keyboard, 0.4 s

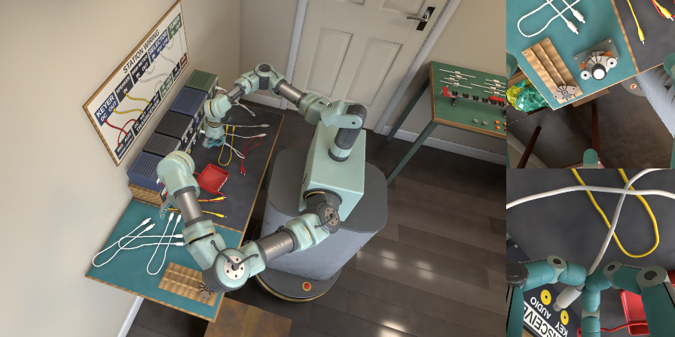R -126 1114 882, -8 100 2, 28 4 -96, 1, tips 0 -13 132, 1 2 131, -9 5 131. L -161 880 426, 0 100 0, 23 0 97, 142, tips 0 82 147, 71 -41 147, -71 -41 147. Base. Camera 1190, 4 83 56, 100 -5 0

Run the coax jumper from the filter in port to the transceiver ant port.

R> a8 f27 w4 k1 e18 j8 x1
